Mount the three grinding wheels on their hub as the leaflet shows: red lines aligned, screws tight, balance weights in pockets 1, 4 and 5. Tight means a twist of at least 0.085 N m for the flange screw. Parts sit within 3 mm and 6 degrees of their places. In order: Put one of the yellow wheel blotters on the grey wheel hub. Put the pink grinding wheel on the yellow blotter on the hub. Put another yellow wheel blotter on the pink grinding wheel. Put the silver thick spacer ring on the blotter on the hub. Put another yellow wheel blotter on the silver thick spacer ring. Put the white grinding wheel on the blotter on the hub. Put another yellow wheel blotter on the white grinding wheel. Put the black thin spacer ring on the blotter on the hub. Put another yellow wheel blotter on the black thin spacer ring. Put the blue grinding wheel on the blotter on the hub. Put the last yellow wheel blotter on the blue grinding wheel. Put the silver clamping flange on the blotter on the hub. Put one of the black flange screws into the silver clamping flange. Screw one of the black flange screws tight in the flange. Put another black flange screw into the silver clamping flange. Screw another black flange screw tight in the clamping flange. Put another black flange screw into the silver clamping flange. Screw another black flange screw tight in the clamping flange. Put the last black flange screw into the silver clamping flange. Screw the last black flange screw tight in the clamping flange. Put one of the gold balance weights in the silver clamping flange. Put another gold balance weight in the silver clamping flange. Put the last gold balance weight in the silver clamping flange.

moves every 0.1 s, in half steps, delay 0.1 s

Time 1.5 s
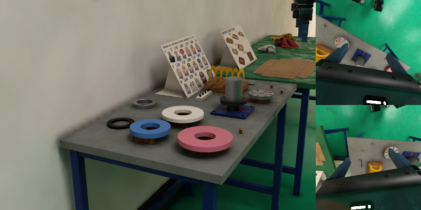C518 R674568758501600499479500402110e745514784 L648566671500600501478501402110e662524598

hold
B501501500
B504504499
B509508499
B514513498
B518517498
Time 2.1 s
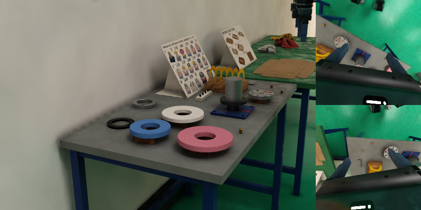C518 R673568757501600499479500402110e743514783 L646566671500600501478501402110e660524597

B522521497
B526524497
B530527496
B533530495
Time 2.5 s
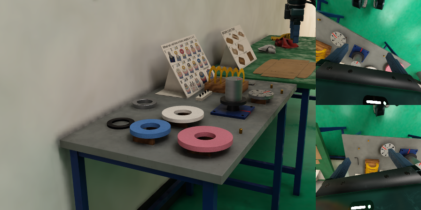C518 R663568752501600499478500402110e733514777 L636566665500600501477501403110e649524592

B535532495
B537535495
B540537495
B542538494
